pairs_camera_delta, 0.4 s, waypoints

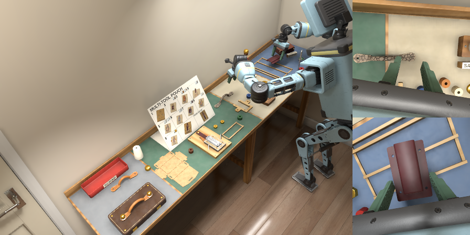R 776 -470 2331, -15 84 53, -55 -51 66, 72. L 384 -259 2093, -10 49 86, 82 -45 35, 41. Base. Camera 2213, -11 -72 -68

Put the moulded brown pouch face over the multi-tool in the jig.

R: position x=-10 y=-16 z=-47 rotation rx=+4.8 ry=+25.1 rz=+16.9 grip=-5 | L: position x=+0 y=+0 z=+0
